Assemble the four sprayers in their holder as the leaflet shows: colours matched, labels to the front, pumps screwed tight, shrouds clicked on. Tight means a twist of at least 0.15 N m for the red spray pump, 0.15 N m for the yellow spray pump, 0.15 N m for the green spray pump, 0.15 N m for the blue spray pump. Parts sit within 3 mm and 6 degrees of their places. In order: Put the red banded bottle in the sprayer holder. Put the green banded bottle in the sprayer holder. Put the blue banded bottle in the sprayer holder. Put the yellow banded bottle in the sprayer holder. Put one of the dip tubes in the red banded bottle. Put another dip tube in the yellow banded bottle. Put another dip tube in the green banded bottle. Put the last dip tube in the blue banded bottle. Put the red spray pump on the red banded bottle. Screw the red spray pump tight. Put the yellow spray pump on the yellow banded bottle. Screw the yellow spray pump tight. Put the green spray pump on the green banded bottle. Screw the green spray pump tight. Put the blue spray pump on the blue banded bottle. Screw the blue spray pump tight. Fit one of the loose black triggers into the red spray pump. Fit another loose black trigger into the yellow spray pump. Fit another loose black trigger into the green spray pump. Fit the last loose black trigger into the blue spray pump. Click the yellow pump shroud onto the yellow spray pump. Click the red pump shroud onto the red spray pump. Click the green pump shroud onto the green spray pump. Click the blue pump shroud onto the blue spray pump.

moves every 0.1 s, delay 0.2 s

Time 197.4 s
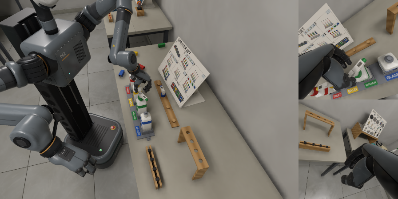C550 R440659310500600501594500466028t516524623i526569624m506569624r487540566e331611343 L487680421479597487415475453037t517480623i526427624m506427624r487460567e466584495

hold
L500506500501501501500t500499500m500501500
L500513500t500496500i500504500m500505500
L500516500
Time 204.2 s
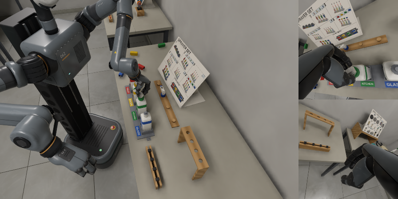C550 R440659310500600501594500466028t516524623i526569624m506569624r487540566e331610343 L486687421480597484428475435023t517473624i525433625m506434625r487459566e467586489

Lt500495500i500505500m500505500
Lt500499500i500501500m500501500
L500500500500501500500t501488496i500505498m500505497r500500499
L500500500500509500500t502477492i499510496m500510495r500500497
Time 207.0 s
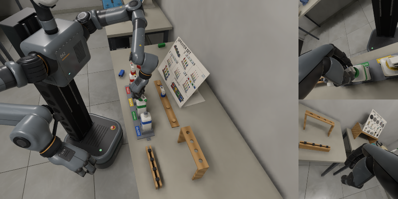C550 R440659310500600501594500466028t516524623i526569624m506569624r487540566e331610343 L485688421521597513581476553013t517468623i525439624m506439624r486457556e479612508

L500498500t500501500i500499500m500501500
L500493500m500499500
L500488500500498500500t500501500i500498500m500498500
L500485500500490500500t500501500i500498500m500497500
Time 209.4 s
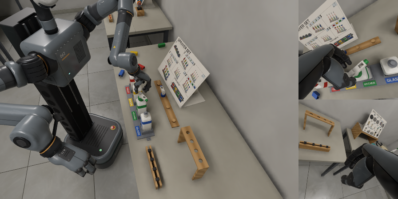C550 R440659310500600501594500466028t516524623i526569624m506569624r487540566e331610343 L487681421479597486421475445036t517480624i526427625m506427625r487460567e468586495

hold
L499507500500499501500t500497500i500502500m500503500
L499513499t500495500i500505500m500506500
L500516499t500495500
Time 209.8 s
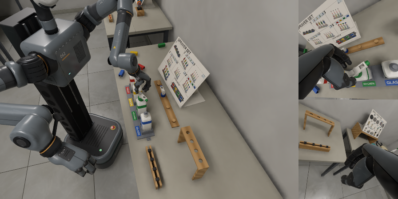C550 R440659310500600501594500466028t516524623i526569624m506569624r487540566e331610343 L487681421480597485423475441036t517480624i526427625m506427625r487460567e467586494

L500515500t500495500i500505500m500506500
L500508501t500496500i499505500m500506500
L500502501t500496500i500505500m500506500
Lt500496500i499505500m500506500
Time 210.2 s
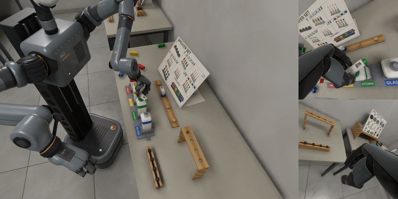C550 R440659310500600501594500466028t516524623i526569624m506569624r487540566e331610343 L487688421479597485424474440024t517474624i525433625m506434625r487460567e469589492

Lt500495500i499506500m500506500
Lt500501500i499506500m500501500
L500500500500501500500t500497500i500501500m500502499
L500501500500509500500t501486496i500505498m500506497r500500499
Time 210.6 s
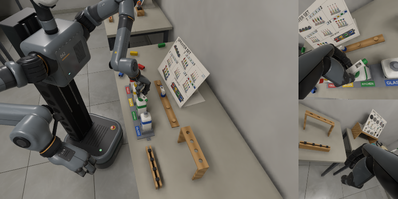C550 R440659310500600501594500466028t516524623i526569624m506569624r487540566e331610343 L487688421479597485424474440017t517472624i525438625m506439626r487460567e469589492

L500501499500519500500t503474491i499509496m500511495r500500497
L500500499500531500500t504468487i499514494m500515493e501498512
L500500498500542500500t503470488i499515494r500500497
L500500497499547500500i499516494m500515493r500500497e502501522
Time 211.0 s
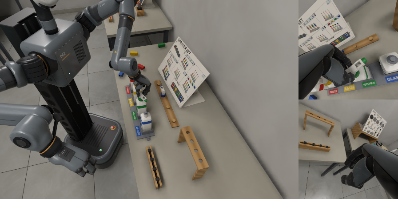C550 R440659310500600501594500466028t516524623i526569624m506569624r487540566e331610343 L487688421477597490413475458014t517469624i525439625m506440625r487460565e469589494

L499500498499548501500
L498500498499548501500r500500497e502504523
L498500498499548501500
L498500498499548501500r500500497e502505517
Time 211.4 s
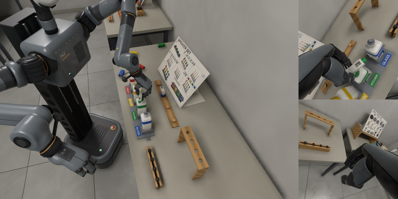C550 R440659310500600501594500466028t516524623i526569624m506569624r487540566e331610343 L486688420476597508407475525013t517469624i525439625m506440625r487460561e470590502

L498500499499548501500
L498500500500548501500
L497500500500547500500r500499498
L497500500499546500500e509522508
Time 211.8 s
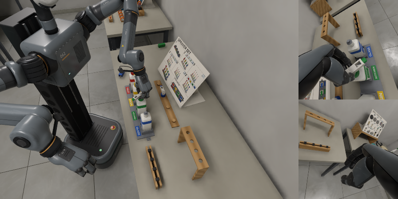C550 R440659310500600501594500466028t516524623i526569624m506569624r487540566e331610343 L486688420487597521448475582013t517469624i525439625m506440625r487460558e471592509

L497500500500547501500
L498501502500548501500r500498499
L498501502500548500500
L498500502501549500500
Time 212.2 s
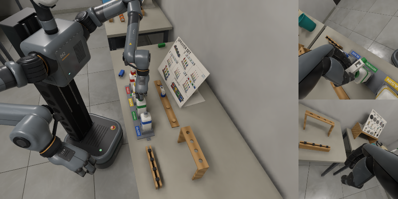C550 R440659310500600501594500466028t516524623i526569624m506569624r487540566e331610343 L485688420504597524515476596013t517469624i525439625m506440625r487459557e474600513

L498500502501549500500e507520485
L499500502500549501500
L499500502500549500500e504513480
L500500503500545500500
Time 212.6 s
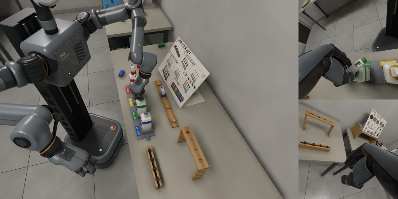C550 R440659310500600501594500466028t516524623i526569624m506569624r487540566e331610343 L485688421520597514576476561013t517469624i525439625m506440625r486457556e478610510

L500500503501541500500e501506482
L500500502501531500500
L501500501500521499500
L501500501500511499500t498470488i499518494m500511495
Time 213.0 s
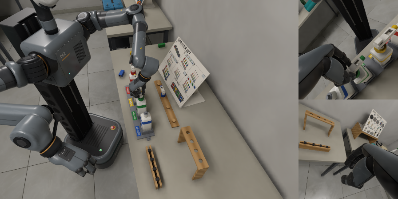C550 R440659310500600501594500466028t516524623i526569624m506569624r487540566e331611343 L485688421524597499597476502013t520469624i525438625m506442624r486457556e479615502

hold
hold
hold
Lt497481494i499512496m500506497
L500499501t499497499i500502499m500501499
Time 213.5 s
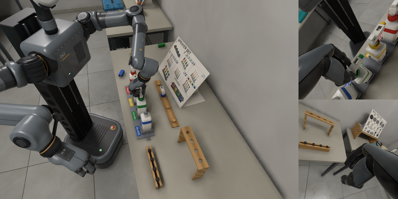C550 R440659310500600501594500466028t516524623i526569624m506569624r487540566e331611343 L485688421524597496597476490013t521469624i525437625m506443624r486457556e480616500

Lt500501500i500499500m500499500
L500496500t500501500i500498500m500498500
L500487500t499502500i500498500m500497500
L501477501500499500500t499502500i500498500m500497500
L504472504498490502500t498506499i501494499m500490500r500501503e497485513
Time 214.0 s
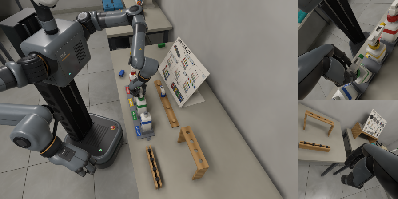C550 R440659310500600501594500466028t516524623i526569624m506569624r487540566e331611343 L485687421524597496596476489017t522472624i525434626m506442624r486457556e480616500

L508473508495480504500t497511499i501490499m500486500r500502506
L511484511494474505500t497509499i501491499m500486500r500502507
L513497513494471506500t497506500r500502507
L513503514494469506500i500498500e495500534
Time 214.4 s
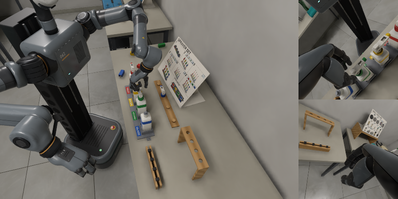C550 R440659310500600501594500466028t516524623i526569624m506569624r487540566e331611343 L487675423521598496597479511034t520479623i526427625m506430624r487458560e478611506

L512506513495469506500r500500503
L512507512495469506500
L512507512496469506500r500500501
L512507513496469506500e490498526
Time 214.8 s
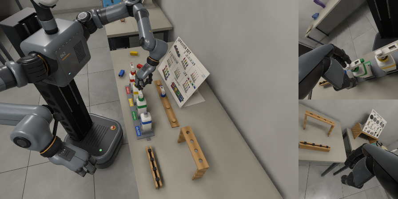C550 R440659310500600501594500466028t516524623i526569624m506569624r487540566e331610343 L493677429514599496583491556043t517483624i526424624m506424624r487460566e477611520

L512507513497470506500e489495524
L512506512498470506500e489496522
L512506512498469506500e489495520
L512507513499469506500e488493518
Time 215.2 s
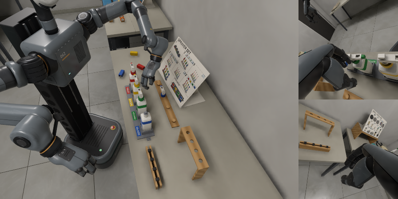C550 R440659310500600501594500466028t516524623i526569624m506569624r487540566e331610343 L498680435506600496548501588043t517483624i526424624m506424624r487460567e472611532

L513507513499469506500e489491514
L512507512500469506500
L512506512501469506500
L512507512502469506500
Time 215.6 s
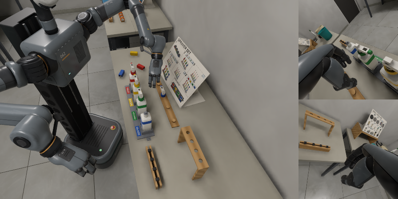C550 R440659310500600501594500466028t516524623i526569624m506569624r487540566e331611343 L504683440498600495501505600043t517483624i526424624m506424624r487460567e467608540

L512507512502468506500
L513507512502468506500
L512507512503469506500
L512507513504469506500
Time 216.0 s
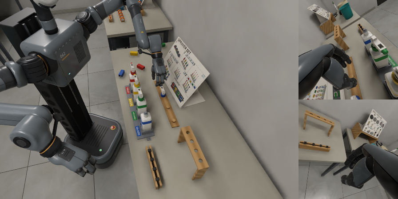C550 R440659310500600501594500466028t516524623i526569624m506569624r487540566e331610343 L509686446490599495454500589043t517483624i526424624m506424624r487460567e464604543

L513507512504469507500e502501498
L513507512505469507500e504500494
L513507512506469506500e506500491
L513509512506469506500e507499489
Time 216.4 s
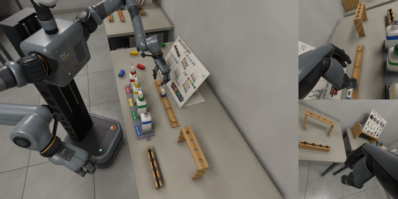C550 R440659310500600501594500466028t516524623i526569624m506569624r487540566e331610343 L514689451482598494419489558043t517483624i526424624m506424624r487460567e464604543

L512512512507469507500
L512518512508470507500
L512525512508471506500
L510536510507475505500
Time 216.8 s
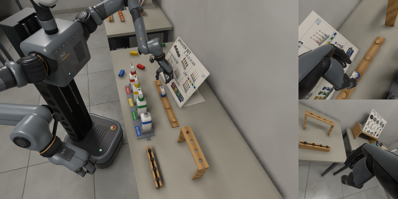C550 R440659310500600501594500466028t516524623i526569624m506569624r487540566e331610343 L519694457475596493404476513043t517483624i526424624m506424624r487460567e467604538

L508543507506481504500e515516476
L504539505503489503500
L501529502
L499515501
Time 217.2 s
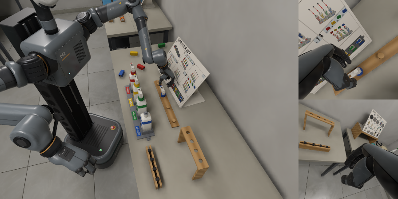C550 R440659310500600501594500466028t516524623i526569624m506569624r487540566e331610343 L523710460469595493408468478043t517483624i526424624m506424624r487460567e474610528

L499504500500500499500
hold
hold
L500505500t499497500i500502500m500502500
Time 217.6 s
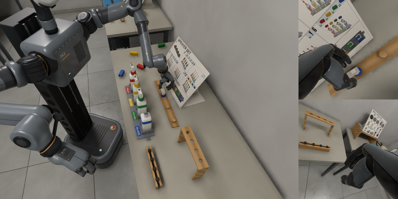C550 R440659310500600501594500466028t516524623i526569624m506569624r487540566e331610343 L523716461469595492408468476043t517483624i526424624m506424624r487460567e475614526

L500510500t499495500i500504500m500504500
L500515500i500504500m500504500
L501518500t500496500i500504500m500504500
L500516500t500496500i500504500m500504500
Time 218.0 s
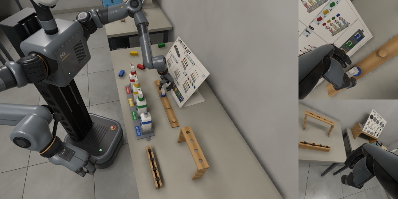C550 R440659310500600501594500466028t516524623i526569624m506569624r487540566e331610343 L523719461469595493408468477037t517480624i526426624m506427624r487460567e476615525

L500511500t500496500i500504500m500504500
L500506500t500496500i500504500m500504500
Lt500496500i500504500m500504500
Lt500496500i500504500m500504500
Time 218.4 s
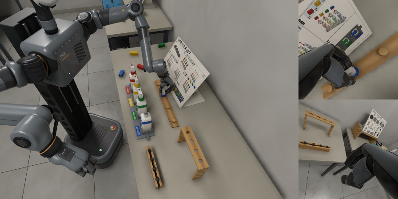C550 R440659310500600501594500466028t516524623i526569624m506569624r487540566e331610343 L524725461469595493408468476028t517476624i526431624m506431624r487460567e477619523

Lt500496500i500504500m500504500
Lt500496500i500504500m500504500
Lt500496500i500504500m500504500
Lt500501500i500505500m500499500
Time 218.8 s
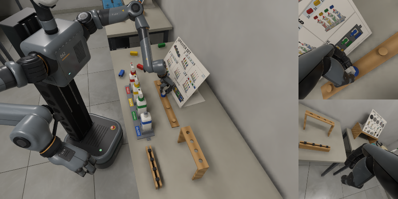C550 R440659310500600501594500466028t516524623i526569624m506569624r487540566e331610343 L523726461469595492408468476019t517471624i525436624m506436624r487460567e477619523

Lt501489497i500504499m500504498r500500499
L500499500t502478493i499508497m500509496r500500497
L500493500t504469488i499512495m500513494e499493500
L500486500t504473489i499514495m500513494r500500497
L498476496500499500500t504474489i499516494m500515494r500500497
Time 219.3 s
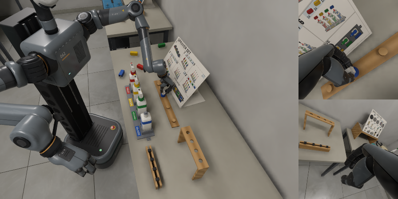C550 R440659310500600501594500466028t516524623i526569624m506569624r487540566e331610343 L524725461469595492408468476015t516469623i525437625m506437624r487460566e477619523

L496469491500498500500r500500497
L492464481499496500500t503475490r500500497
L488463472499493501500m500515493r500500497e499481489
L486465466499492502500e501482481
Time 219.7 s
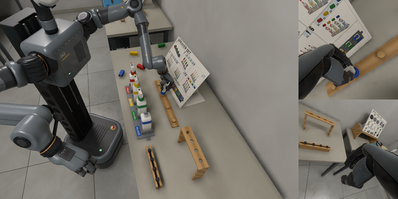C550 R440659310500600501594500466028t516524623i526569624m506569624r487540566e331610343 L523716459470595492408469475013t517466623i525437625m506437625r487460562e476614525

L485468462499491502500r500499498
L484471460499490502500
L483472460499490502500
L483473459499491502500r500499499e500490471
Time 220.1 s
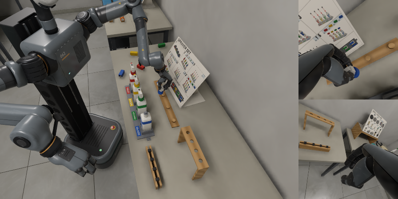C550 R440659310500600501594500466028t516524623i526569624m506569624r487540566e331610343 L517700444470594486413466465013t517466623i525437625m506437625r487459559e476607518

L483473459499491502500e499490469
L483472459499491502500e498491470
L483473460498490503500e497492470
L483474460498490503500e495493468
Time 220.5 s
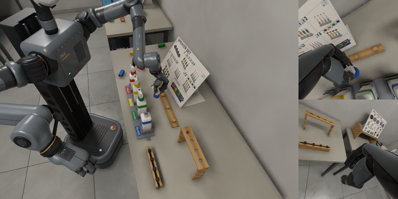C550 R440659310500600501594500466028t516524623i526569624m506569624r487540566e331610343 L509688426469593480420463453013t517466623i525437625m506437625r487458557e476602506

L483476459499491503500
L483485458499491503500
L484496461498491503500
L489510476499494502500
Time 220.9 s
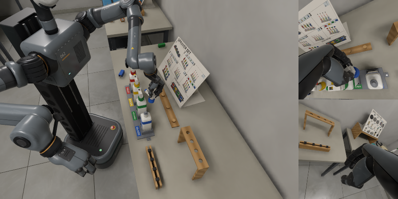C550 R440659310500600501594500466028t516524623i526569624m506569624r487540566e331611343 L501676407469591473429459442013t517466623i525437625m506437625r487458557e474600491

L496518491
L500514499
L501504501499500500500
L500500501
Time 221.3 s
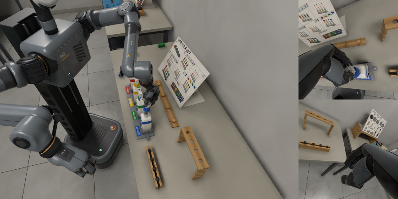C550 R440659310500600501594500466028t516524623i526569624m506569624r487540566e331611343 L496679396469590469436456437013t517466623i525437625m506437625r487458557e473604481

hold
hold
L499500499501503499500
L499500499503506499500
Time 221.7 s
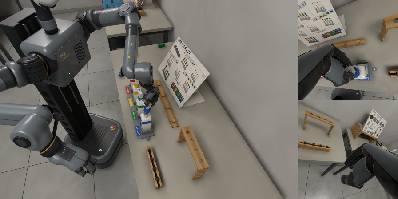C550 R440659310500600501594500466028t516524623i526569624m506569624r487540566e331611343 L497680396469590468436455437013t517466623i525437625m506437625r487458557e473604481

L499500498504507499500
L499500498503506499500
L499504498502504499500e498500495
L499508500e499500496
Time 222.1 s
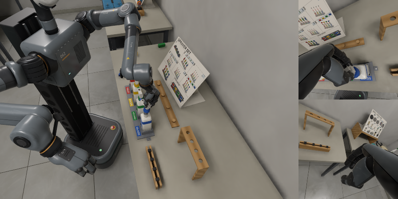C550 R440659310500600501594500466028t516524623i526569624m506569624r487540566e331611343 L496681395468591474431459440013t517466623i525437625m506437625r487458557e473605479

L500509501
L500507500
L499504499
L498503499
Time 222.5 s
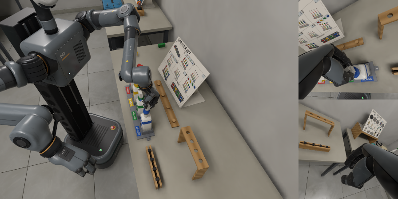C550 R440659310500600501594500466028t516524623i526569624m506569624r487540566e331610343 L496683395467592477429460442013t517466623i525437625m506437625r487458557e472605477

L497502498501500499500
L496500497502500497500
L496500497504500495500
L496501497505500493500t504476490m500516492r500499499
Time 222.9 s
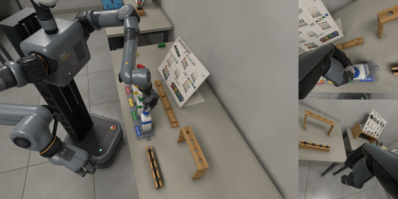C550 R440659310500600501594500466028t516524623i526569624m506569624r487540566e331610343 L495685394468592478429461442013t517466623i525437625m506437625r487458557e472606476

L496501497507500491500
L496502498507500491500
L497502498506500493500
L498503499504500495500
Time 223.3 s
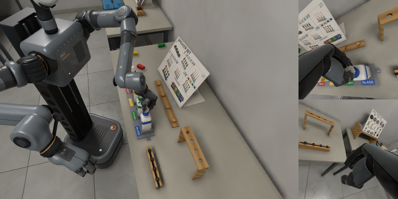C550 R440659310500600501594500466028t516524623i526569624m506569624r487540566e331610343 L494686393478596485425473439013t517467623i525437625m506438624r486457556e469605471

L499503499502500497500
L500502500
hold
hold
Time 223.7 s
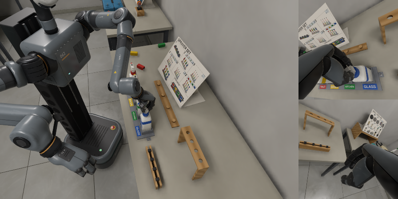C550 R440659310500600501594500466028t516524623i526569624m506569624r487540566e331610343 L493687393486599491424483438013t517467623i525437625m506438624r486457556e467605466

hold
L500501500
L500501500500505500500
L500501500500514500500
L500501500500526500500e504492513
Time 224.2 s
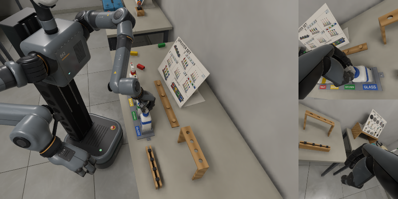C550 R440659310500600501594500466028t516524623i526569624m506569624r487540566e331610343 L493687393486599491424483438013t517467623i525437624m506438624r486457556e467605466

L500501499500539500500t502476491
L500501499500546500500e509491526
L500501500500549500500
L499501500500550501500
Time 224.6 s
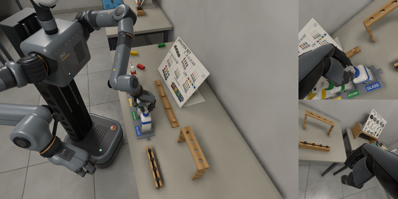C550 R440659310500600501594500466028t516524623i526569624m506569624r487540566e331611343 L493687393484599498406484471013t517467623i525437624m506438624r486457556e469602472

L499501499500551501500e509499529
L499501499500551500500
L498501500500550500500
L499501501499549500500e506506519
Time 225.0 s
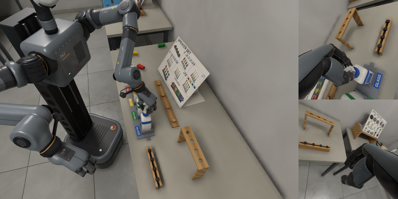C550 R440659310500600501594500466028t516524623i526569624m506569624r487540566e331610343 L493687393487599510412484544013t517467623i525438624m506438624r486457556e473601484

L499501501499546501500
L500501501500544501500
L500501500500544500500e509529509
L499501500500544500500e511546506
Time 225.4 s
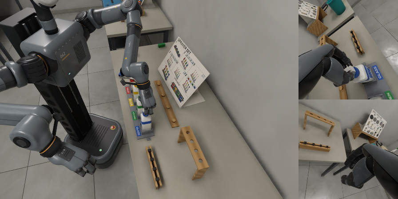C550 R440659310500600501594500466028t516524623i526569624m506569624r487540566e331610343 L493687393498599516465484592013t517467623i525438624m506438624r486457556e476604492

L500501501500546500500
L501501502500549500500
L500501501500547500500
L499501500501541500500
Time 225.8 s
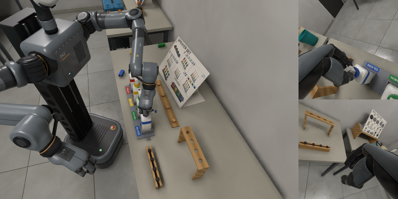C550 R440658310500600501594500466028t516524623i526569624m506569624r487540566e331610343 L493687393509599514530484594013t517467623i525438624m506438624r486457556e479619494

L500501500501531500500
L500501501500520500500
L500501501500510500500
L500501500501504500500
